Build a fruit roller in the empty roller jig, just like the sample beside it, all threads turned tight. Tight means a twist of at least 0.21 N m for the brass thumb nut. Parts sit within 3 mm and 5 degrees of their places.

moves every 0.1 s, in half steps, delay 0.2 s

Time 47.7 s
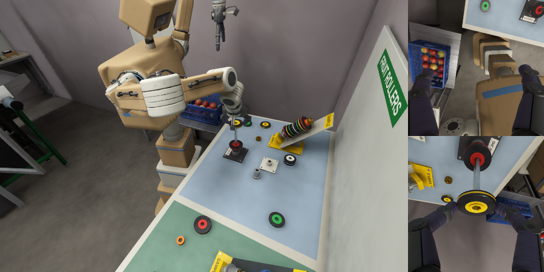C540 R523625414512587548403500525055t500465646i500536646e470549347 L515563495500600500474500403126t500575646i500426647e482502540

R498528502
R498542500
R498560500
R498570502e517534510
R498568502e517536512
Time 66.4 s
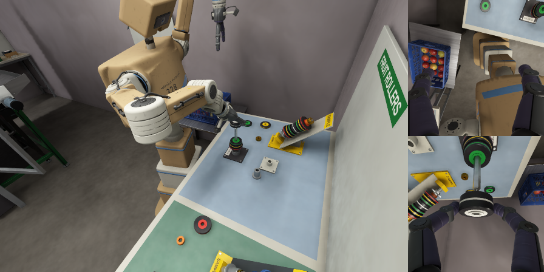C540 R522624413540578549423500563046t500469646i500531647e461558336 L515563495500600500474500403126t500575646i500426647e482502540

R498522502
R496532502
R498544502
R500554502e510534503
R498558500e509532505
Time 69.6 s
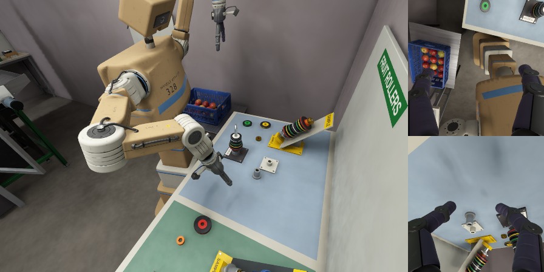C540 R503648360530594518449500586061t500461646i500538647e436565325 L515563495500600500474500403126t500575646i500426647e482502541

R500498504
hold
B502498495
B509492482
B517483465
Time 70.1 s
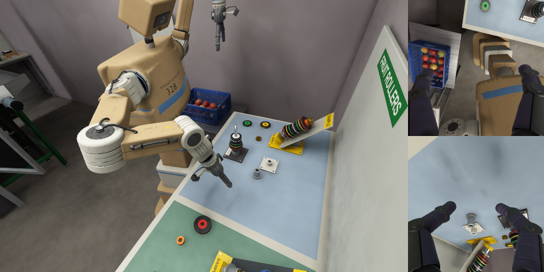C540 R503649359530594517449500586061t500461646i500538647e436566325 L515563495500600500474500403126t500575646i500426647e482502541

B524475449
B527472441
B528471439
B525473445
B519480459
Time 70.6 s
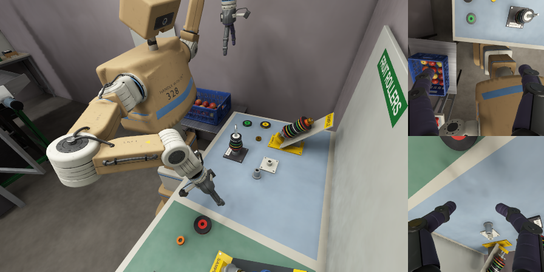C540 R494649338532594513462500593061t500461646i500538647e422566314 L525563472500600500461500408126t500575646i500426647e499502521

B511489476
hold
hold
hold
hold
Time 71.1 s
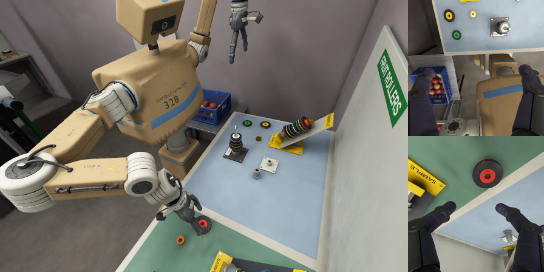C540 R482649320533594509474500597061t500461646i500538647e408565306 L530563449500600500449500414126t500575646i500426647e511502503

hold
hold
hold
hold
hold
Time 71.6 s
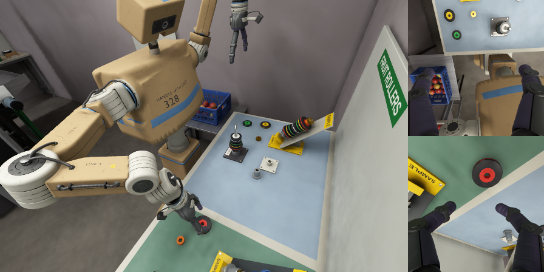C540 R482649320533594509474500597061t500461646i500538647e408566306 L530563449500600500449500414126t500575646i500426647e511502502

hold
L514520502500498502500t500488500i500512500e512504497
L532544502502492504500e524510501
L548572506503484506500t500489500i500511500e547522497
L555592510505476511500t500493499i500510499e571538494
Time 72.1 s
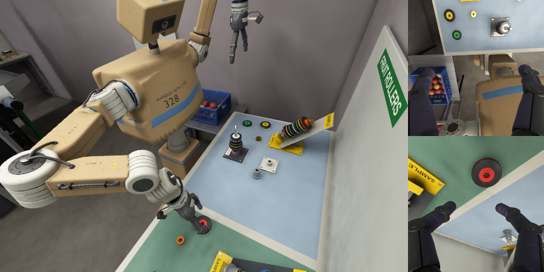C540 R482649321533594509474500597061t500461646i500538647e409566306 L531564449499600500450500413126t500572646i500429647e512502502

L554604516504470515500t500494500i500511500e583550494
L552610520504466517500t500495500i500511500e589562498
L543610525504464517500t500494500i500505500e584572504
L539614531504462519500t500493500i500505500e579578509
L532614534502460520500t500492500e568580520
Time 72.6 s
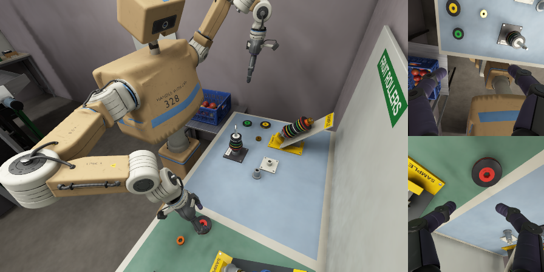C540 R483649321533594509474500597061t500461646i500538647e409565306 L545590451487599504471500404093t500557646i500448647e530513501

L526612535500460520500t500497501i500512500e563590529
L519616541498460520500t500500499i500501500e556600541
L515618546496460520500t500499500i500499500e545602549
L506614549496462520500e532606554
L498612550496464518500e520602555
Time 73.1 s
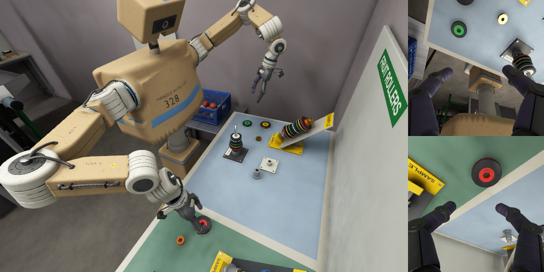C540 R482649321533594509474500597061t500461646i500538647e408566306 L553621459467594498508500400076t500550647i500457647e549537507

L490608549494470513500t500499500e507596557
L487600547495476509500
L484576534497484506500
L483556522498490504500
L487534511
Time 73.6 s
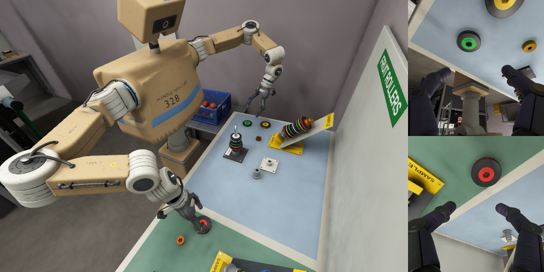C540 R483649321533594509474500597061t500461646i500538647e408565306 L553652472455587482537500407079t500548646i500453647e553562522

L494518501
L496506500
hold
hold
hold
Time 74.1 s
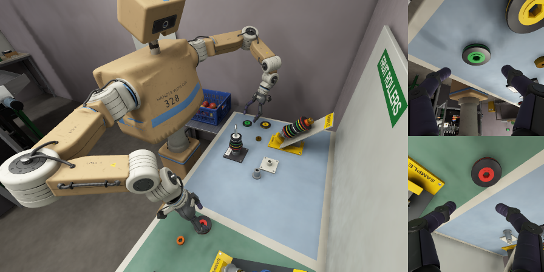C540 R483649321533594509474500597061t500461646i500538647e408565306 L551661474454586479542500409078t500548646i500453647e553568524

hold
hold
L496496502
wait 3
L494514497t500496500i500505500
L491532493
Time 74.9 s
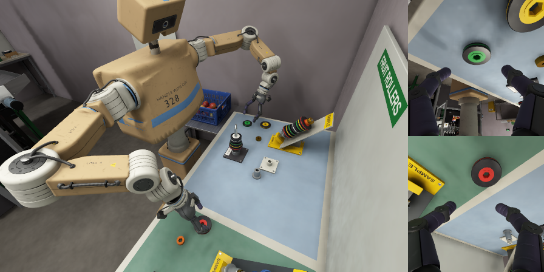C540 R483649321533594509474500597061t500461646i500538647e408565306 L550661474454587479542500409078t500548646i500453647e553568525

L489538493
L489534495t500497500i500504500
L490526497i500504500
L494514499t500488499i500518498
L496504502t500496499i500507499
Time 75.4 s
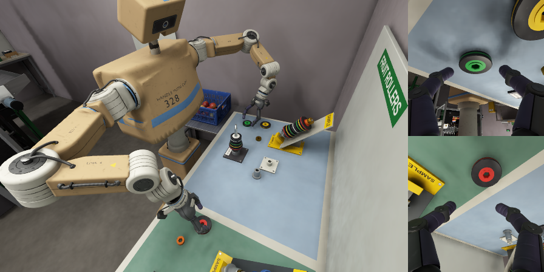C540 R483649321533594509474500597061t500461646i500538647e408565306 L549669473454586479541500409070t500544646i500458647e554572522

Lt500501500i500497500
L498498502i500491500
Li500493501
Lt500494500i500507500
Lt500488500i500512500
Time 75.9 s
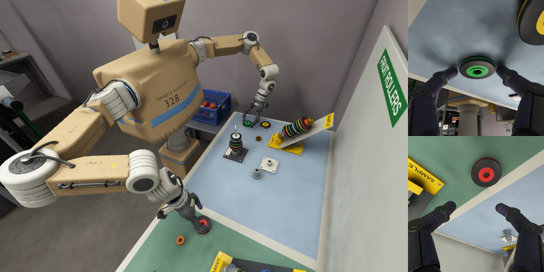C540 R483649321533594509474500597061t500461646i500538647e408565306 L548671473454587479542500409062t500540646i500462646e554574522

Lt500488500i500512500
L498494502t500495500i500504500
L498486502t500495499i500510498
L498466500t500489497i500521495
L496446496500498500500t500484495i500527492
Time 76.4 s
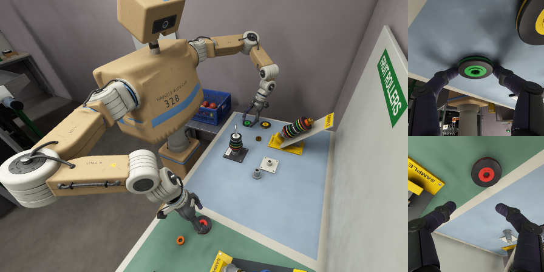C540 R483649321533594509474500597061t500461646i500538647e408565306 L548671473454587479542500409052t500533647i500465647e554574522

L492418485500494500500t500483495
L485394472500492500500t500482495i500527492
L479390457500490500500
L474392443500488500500
L468398430500486502500e502456482
